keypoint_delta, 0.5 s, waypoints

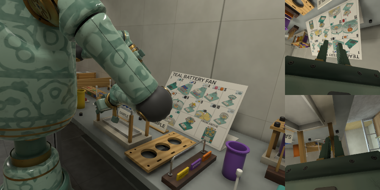R -184 315 803, -54 61 58, -73 1 -69, 11. L 37 125 884, 68 73 -4, 6 0 100, 24. Base. Camera 395, 2 26 96, 100 -7 0

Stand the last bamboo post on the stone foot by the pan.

R499512501495504490510504505 L500500500 B500500500
